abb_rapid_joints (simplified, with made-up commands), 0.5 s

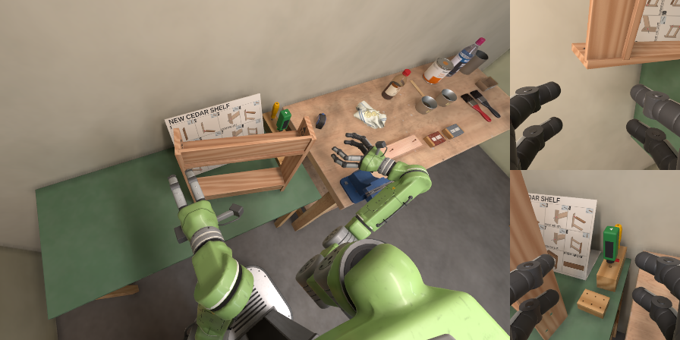R joints 84 0 52 71 123 -131 79, 360 -581 337, 93 17 -34, 18 -98 -1, 71, tips 18 -44 147, 18 44 147, -18 44 147, -18 -43 146. L joints -51 -26 93 93 7 -127 57, 448 -19 507, 88 -14 -45, -44 8 -89, 62, tips 18 39 146, 18 -39 147, -18 -39 147, -18 39 147. Torso joints 761. Base. Camera 230 11 1035, 29 -33 -90, -58 -81 11
T_ROB_R: MoveAbsJ [83.7,-0.4,52.5,71.5,123.2,-131.2,79.2], v10, fine, tool0;
T_ROB_R: g_MoveTo 71.5;
T_ROB_R: Set_thumb [18.4,-43.5,147.0];
T_ROB_R: Set_index [18.4,44.0,147.0];
T_ROB_R: Set_middle [-18.4,43.8,146.7];
T_ROB_R: Set_ring [-18.4,-43.4,146.1];
T_ROB_L: MoveAbsJ [-50.9,-26.3,93.5,93.2,7.3,-126.5,57.4], v10, fine, tool0;
T_ROB_L: g_MoveTo 61.5;
T_ROB_L: Set_thumb [18.4,38.7,146.3];
T_ROB_L: Set_index [18.4,-38.8,147.1];
T_ROB_L: Set_middle [-18.4,-39.0,146.9];
T_ROB_L: Set_ring [-18.4,38.9,146.6];
Set_torso [761.4];
Set_base [0.0,0.0,0.0];

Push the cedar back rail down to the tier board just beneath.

T_ROB_R: MoveAbsJ [83.7,-0.3,52.4,71.4,123.1,-131.1,79.1], v10, fine, tool0;
T_ROB_R: Set_index [18.4,44.0,147.3];
T_ROB_R: Set_middle [-18.4,44.1,147.0];
T_ROB_R: Set_ring [-18.4,-43.6,146.1];
T_ROB_L: MoveAbsJ [-42.5,-36.6,85.8,113.3,4.6,-118.3,50.7], v200, fine, tool0;
T_ROB_L: g_MoveTo 60.6;
T_ROB_L: Set_index [18.4,-38.4,147.1];
T_ROB_L: Set_middle [-18.4,-38.9,147.0];
T_ROB_L: Set_ring [-18.4,38.5,146.5];
Set_base [0.1,0.0,0.0];
